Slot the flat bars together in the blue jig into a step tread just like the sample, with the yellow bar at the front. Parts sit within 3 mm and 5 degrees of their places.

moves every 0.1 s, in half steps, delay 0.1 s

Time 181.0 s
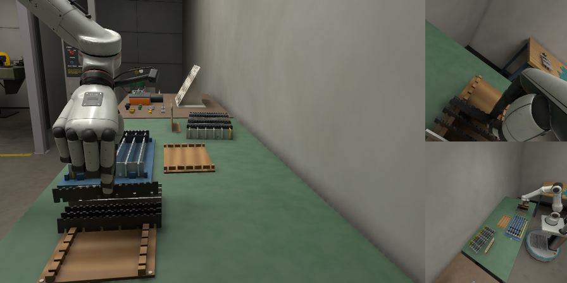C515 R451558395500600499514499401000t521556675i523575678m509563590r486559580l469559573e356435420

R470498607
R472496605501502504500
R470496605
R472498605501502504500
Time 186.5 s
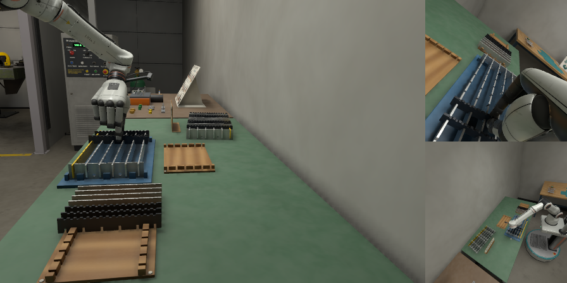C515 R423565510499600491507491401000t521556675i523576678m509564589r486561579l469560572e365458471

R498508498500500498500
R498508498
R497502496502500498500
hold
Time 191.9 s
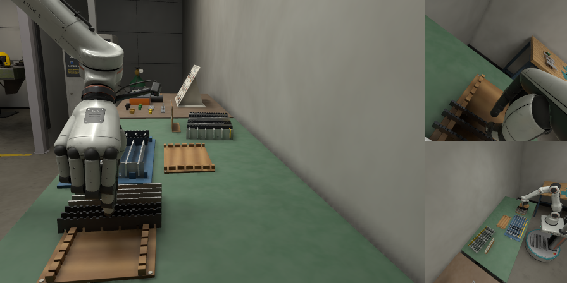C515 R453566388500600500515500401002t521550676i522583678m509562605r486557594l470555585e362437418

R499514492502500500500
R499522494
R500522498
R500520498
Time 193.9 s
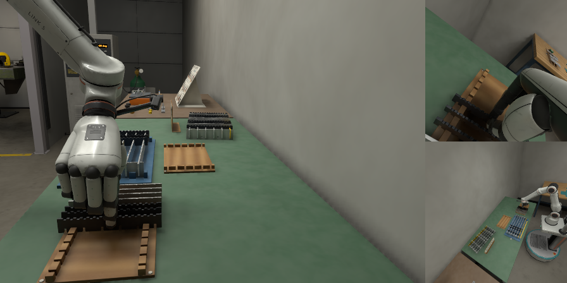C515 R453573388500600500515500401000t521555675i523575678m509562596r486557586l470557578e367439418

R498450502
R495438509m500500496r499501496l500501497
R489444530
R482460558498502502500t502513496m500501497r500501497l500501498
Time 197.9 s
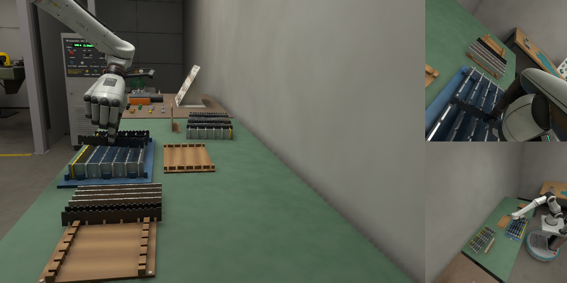C515 R425559484490599493506494400000t521556675i523575678m509564589r485561579l469559572e363447455

R498502500
R499502494
R500504490
R499502496
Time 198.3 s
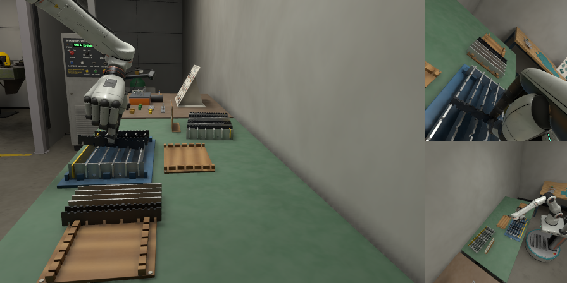C515 R425560485490599493506494400000t521556675i523575678m509564589r485561579l469559572e364447455

R498504502502500498500
R498504500
R499504492501500496500
R501502494501500496500
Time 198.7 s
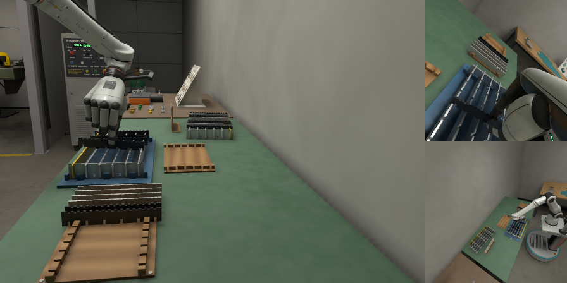C515 R425562485491599493506494400000t521556675i523575678m509564589r485561579l469559572e364447455

R500502500501500494500
R498504502501500494500
R498506500501500494500
R499508496501500494500
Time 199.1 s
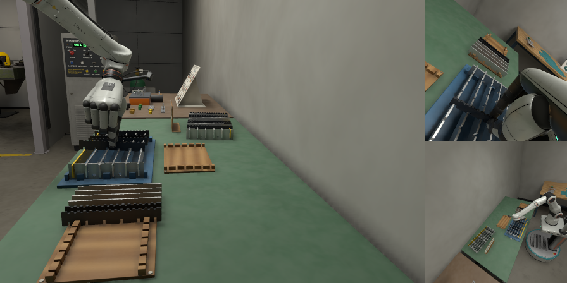C515 R425563485495600494506494400000t521556675i523575678m509564589r485561579l469559572e363447455

R503506495501500496500
R506504497
R502502498502500498500
R495502497
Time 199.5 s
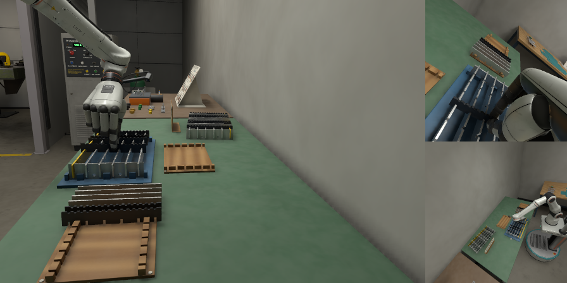C515 R426565485498600494506494400000t521556675i523575678m509564589r485561579l469559572e363447455

R495504497
R497508496500500498500
R500508498
hold
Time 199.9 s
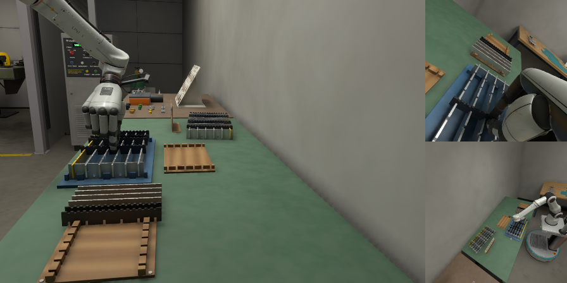C515 R426566485499600494506494400000t521556675i523575678m509564589r485561579l469559572e362447456

hold
R499500496t503511497i502490497
Rt501504499i501496499
Rt500499500i500501500
R500502498t500499500
Rt500498500i499502500
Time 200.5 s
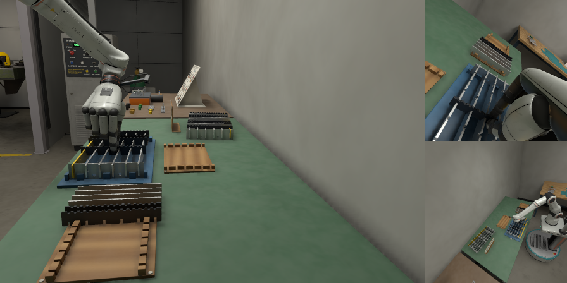C515 R426567485500600494506494400000t521554675i523576678m509564589r485561579l469559572e363447456

Rt500498500i499502500
Ri499503500
Ri500502500
R499498496t500499500i499504500m500497504r500497504l501497503
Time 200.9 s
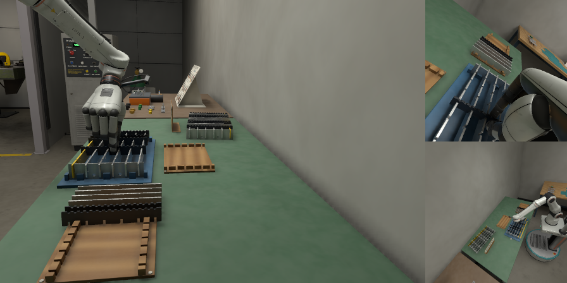C515 R426567485499600494506494400000t521552675i523579678m509564589r485561579l469559572e363447456

Rt500499501i499504500m500499505r500496505l500498504
Rt500499501m499499511r500497510l501498508
Rt501499501m499501507l501500505
Ri500501500m500500504r500499505l501500503
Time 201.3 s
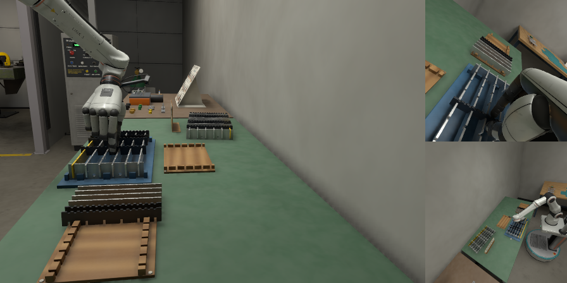C515 R426567485499600494506494400000t521551676i522583678m509562598r486557588l469557579e363447456

Rt500499500m500500503r500500503l500500502
R500490498m500500503r500500503l500500502
R500476498m500500503l500500502
R501462492m500500503r500500502l501500502
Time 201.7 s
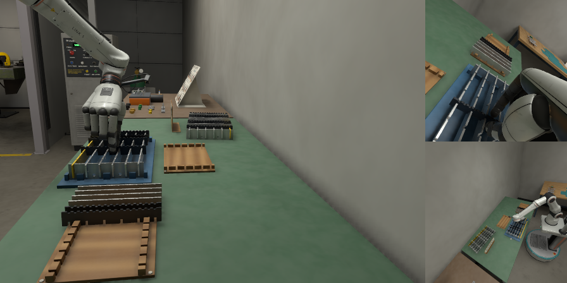C515 R426566485500600494506494400002t521550676i523583678m509562602r486557592l469557582e363447456

R501452484
R508458464502498500500m500500502l501499501
R519472434l500499501
R526488408502498500500
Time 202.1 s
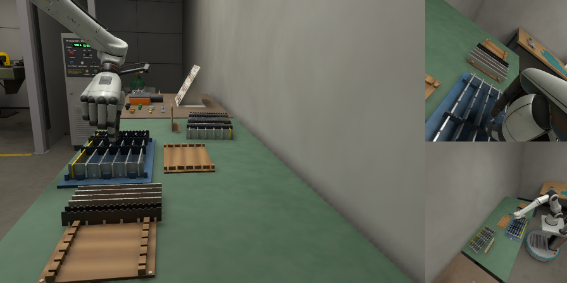C515 R428557480500600496507496400002t521550676i523583678m509562605r486557594l470556584e360443451

R528500397
R530506393500498498500l501500501
R531508389500496498500
R531508387
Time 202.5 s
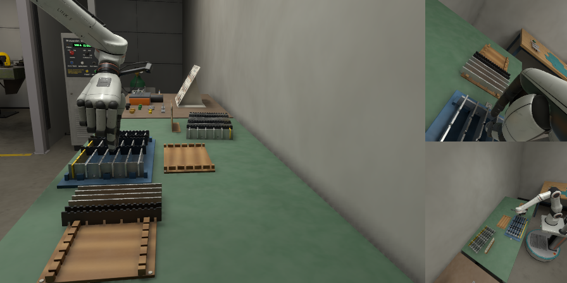C515 R434557458500600497509497400002t521550676i523583678m509562605r486557594l470556585e357438440

R529506389500498498500
R531506389500496498500
R531508387
R531508391500498498500
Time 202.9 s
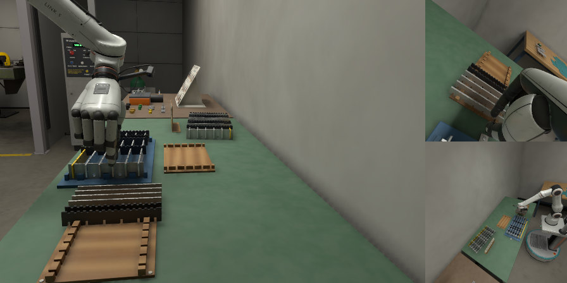C515 R441559434500600499512499401002t521550676i523583678m509562605r486557594l470556585e356436431

R531508389500498498500
R531508389500498498500
R529508391500498498500
R527510402498496498500
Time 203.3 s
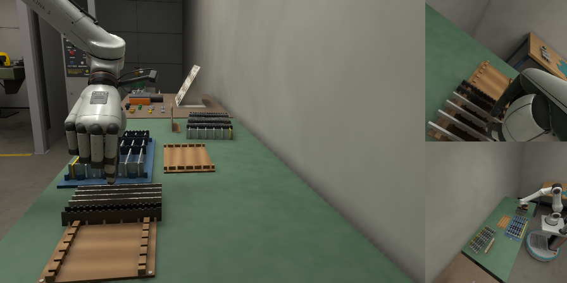C515 R447561411499600501513501401002t521550676i523583678m509562605r486557594l470556585e357435424

R522512419
R516514440
R510516466498500498500
R503512485
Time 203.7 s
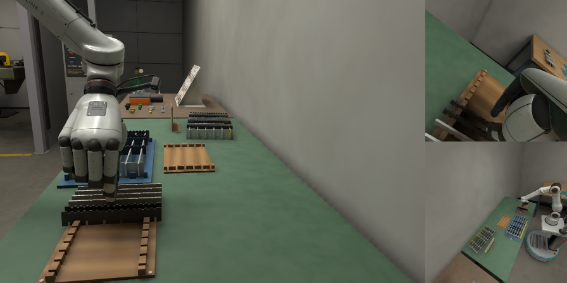C515 R452564395499600501515501401002t521550676i523583678m509562605r486557594l470556585e360436420

R501506494
hold
R498500500500500498500
hold
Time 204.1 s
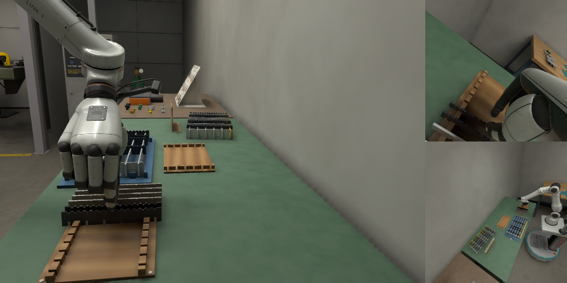C515 R452566394500600501515501401002t521550676i523583678m509562605r486557594l470556585e361437419

R498498500
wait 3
R498498500
hold
hold
R500508498
R500516498498500500500
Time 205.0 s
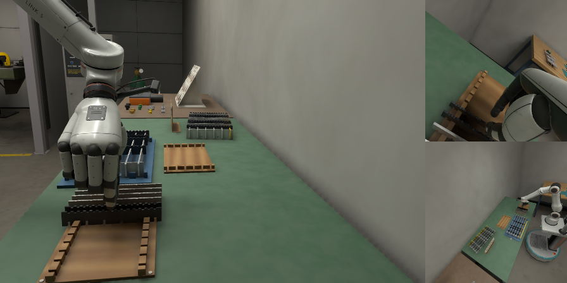C515 R452566394500600501515501401002t521550676i523583678m509562605r486557594l470556585e361437420

R500522498
R498524500
R498520498
R499516496
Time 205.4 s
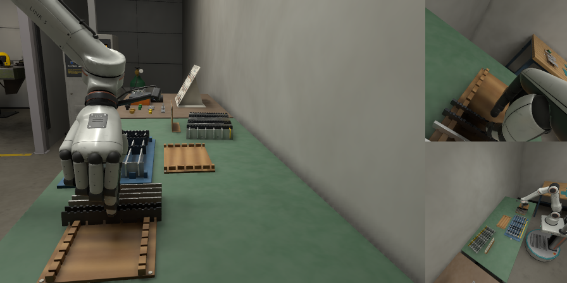C515 R452570394500600500515500401002t521550676i523583678m509562605r486557594l470556585e364438420

R499514494
R499510496t500502500i500498500
R499504504t500504500i500496500
R498500511t500499500i500496500
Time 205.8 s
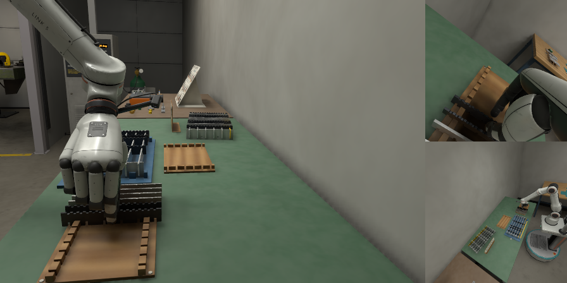C515 R452573393500600500515500401001t521550676i523583678m509562605r486557594l470556585e366439420

Ri500495500
Ri500495500
Ri501495500
Rt500499501i500497499
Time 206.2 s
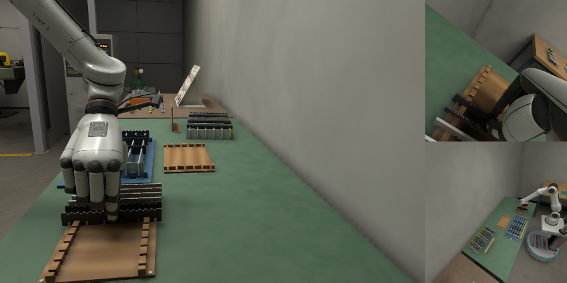C515 R452573394500600500515500401000t521554675i523578679m509562605r486557594l470556585e366439420

Rt501506499i501492497m500500497r500501497l500500497
Rt501512496i502487494m500499495r500500496l501500496
Rt502513495i503486494r500500496
Rt502513496i503485495m500500495r500500496l501501496
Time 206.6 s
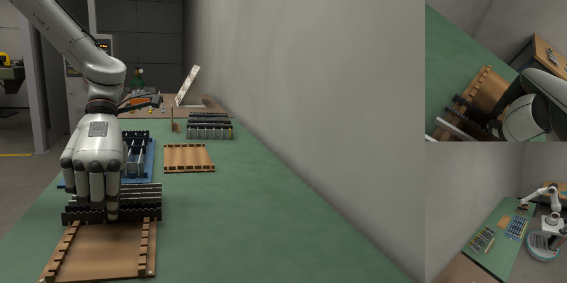C515 R452573394500600500515500401000t521555675i523576678m509562602r486557591l470556582e366439420

R498496500m500500496r500500496
R498486500t501512496m500500496r500501496l501501497
R498470502t501513496i502485494m500500496r500501496l500501497
R498450502
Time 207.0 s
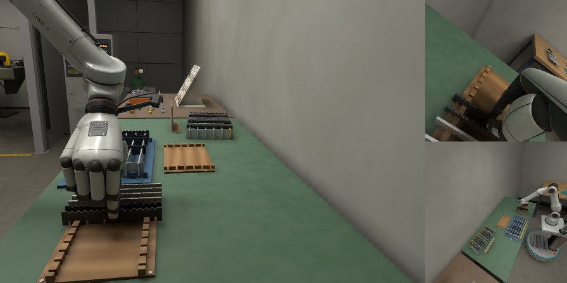C515 R452573394500600500515500401000t522556675i524575678m509562597r486557587l470557578e366439420

R495440507m500500496r500501496l500501497
R489444528500502502500m500500496r500501496l500501497
R482460556499502504500
R474476580497502505500m500502498r499502498l500501498
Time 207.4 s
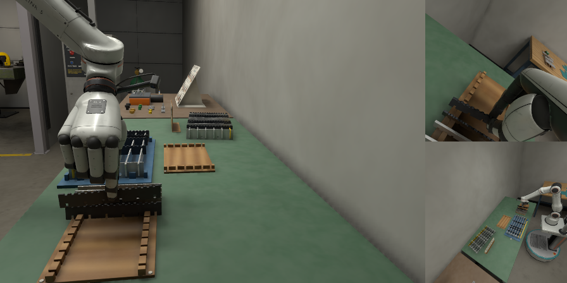C515 R451561397500600500515500401000t521556676i524575678m509562592r486558582l470558574e358436420

R468486595497502505500
R465492602499502504500
R466494606499504504500m500501499r500502499
R466494604499504504500
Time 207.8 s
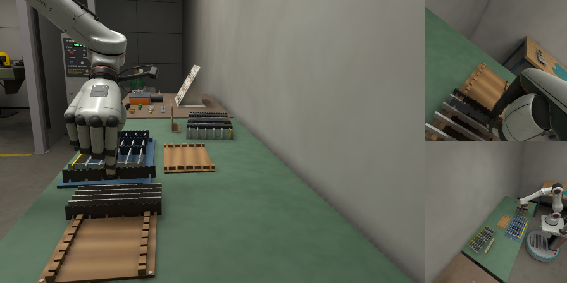C515 R445557416498600497513497401000t521556676i524575678m509564590r486560580l469559572e355435425

R466494604499502506500
R465494602499502506500
R466494606499502506500
R467496601499502506500
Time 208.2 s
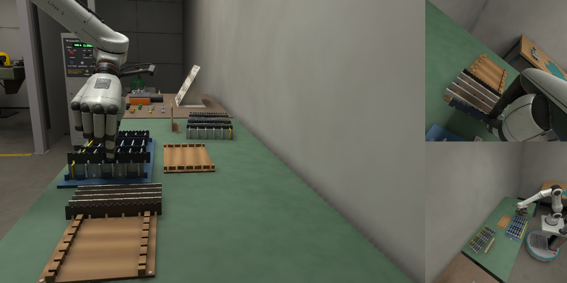C515 R438556439496600494511495401000t521556676i524575678m509565589r486561579l469559572e356436432

R467496601501504506500
R467494601501504506500
R468496597499502504500
R472502582499502504500t503513496i502486495
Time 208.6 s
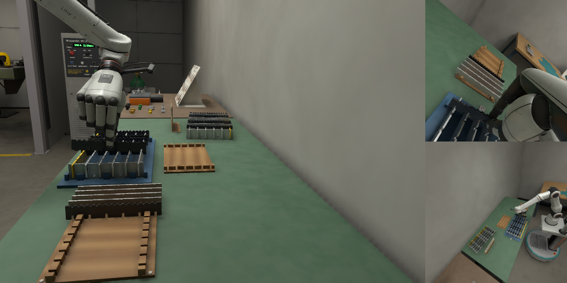C515 R431554461493599492509493401000t521556676i524575678m509565589r486561579l469559572e359440442

R479508563
R487512539503502504500
R491512520
R497508505
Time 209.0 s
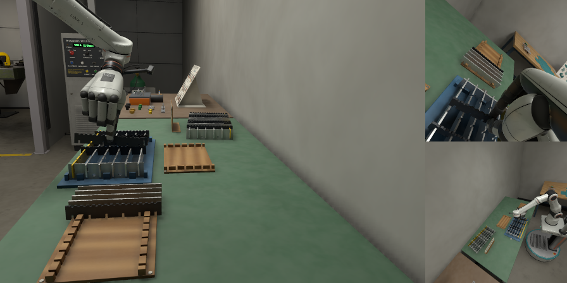C515 R426556475491599491508491401000t522556676i524575678m509565589r486561579l469559572e361443450

hold
hold
hold
hold
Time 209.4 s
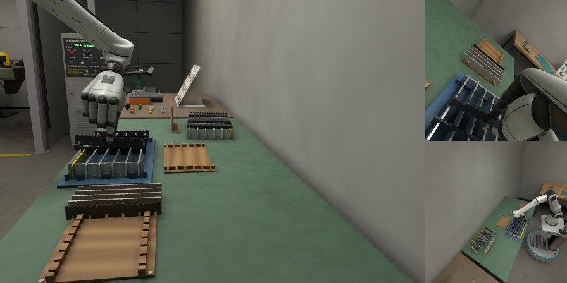C515 R426557476490599492507492401000t522556676i524575678m509565589r486561579l469559572e362444450

hold
hold
R499498496
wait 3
R499500496
R497504496498502500500
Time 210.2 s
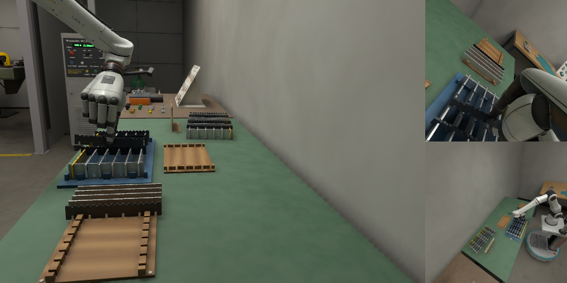C515 R426557476490599492507492401000t522556676i524575678m509565589r486561579l469559572e362444450

R497506496496504501500
R500508498t503514495
R500510498
R498506502
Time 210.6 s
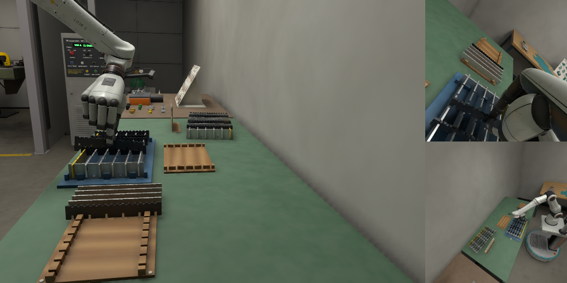C515 R426559476490599490506491401000t522556676i524575678m509565589r486561579l469559572e363445451

R497502507
R497502505
R497502496
R500502490
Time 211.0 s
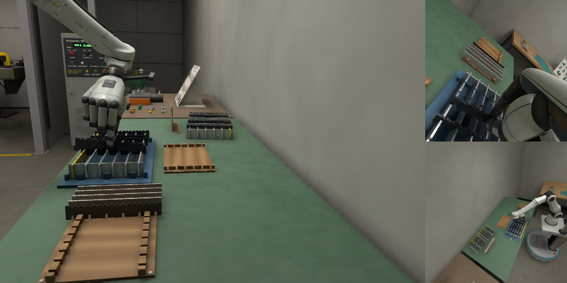C515 R426560477490599490506490401000t522556675i524576678m509565589r486561579l469559572e364446453

R501504494
R498504502502500498500
R496504503
R497504496501500496500
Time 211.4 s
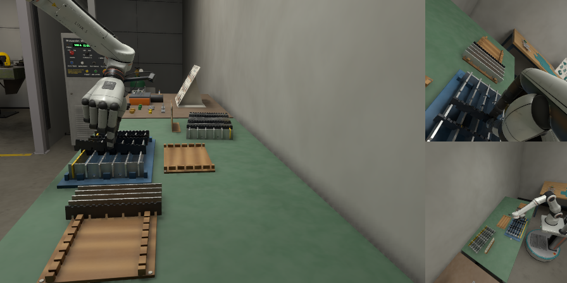C515 R426561477490599490505491401000t522556675i524576678m509565589r486561579l469559572e364446452

R501504492501500496500
R499502496501500496500
R498502502501500494500
R498506502501500494500
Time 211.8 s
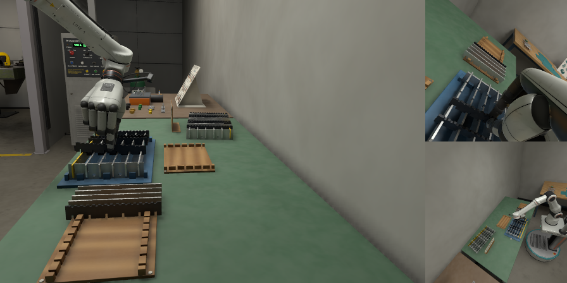C515 R426562477494599491505491401000t522556675i524576678m509565589r486561579l469559572e363445452

R498508498501500494500
R501508496501500496500
R506504497502500498500
R506502497502500498500
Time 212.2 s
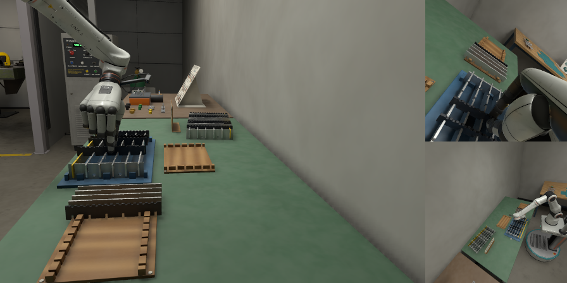C515 R427564477497600491505491400000t522556675i524576678m509565589r486561579l469559572e362445453

R500504498
R495504497500500498500
R495506497499500496500
R497508496
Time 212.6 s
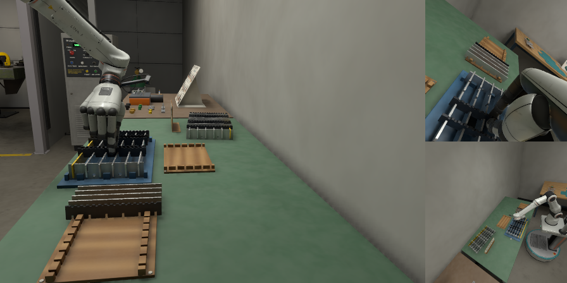C515 R427565477499600491505492400000t522556675i524576678m509565589r486561579l469559572e363445453

hold
R500500498502500500500
R500500498t504513495i501486495
hold
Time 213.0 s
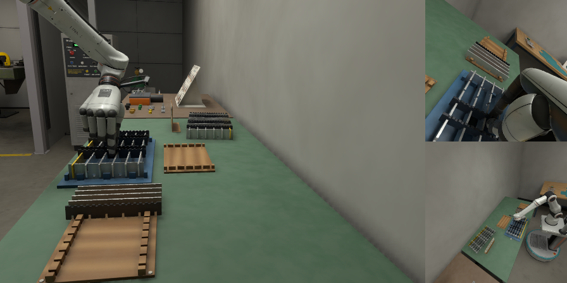C515 R427566477500600492505492400000t522556675i524576678m509565589r486561579l469559572e362445453

Rt503510497i501489496
Rt501504499i501497499
R500502498t500499500i501501500
Ri500502500
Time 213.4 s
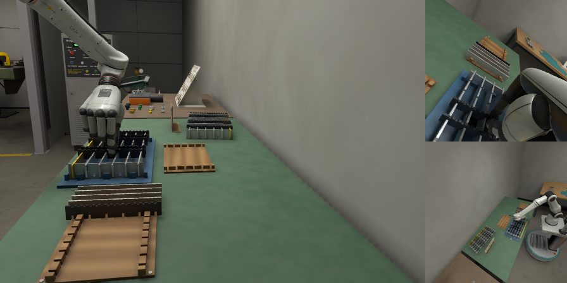C515 R427566477500600492505492400000t521555675i523576678m509565589r486561579l469559572e362445453

Rt500498500i500502500
Rt501498500i500502500
Rt501497500i500503500
hold
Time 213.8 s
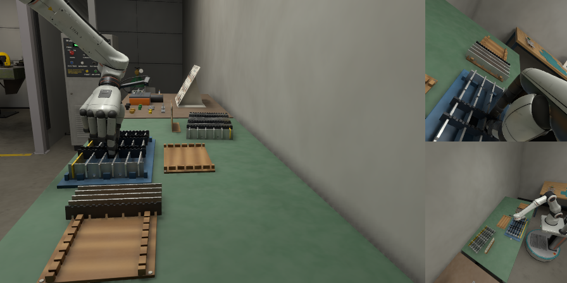C515 R427567477500600492505492400000t522553675i524579678m509565589r486561579l469559572e363445453

Rt500498500i499504500m500500503r500499502l500499502
R497496496
R498484498m500499502r500499502
R499470496m500499502r500499502l501499501
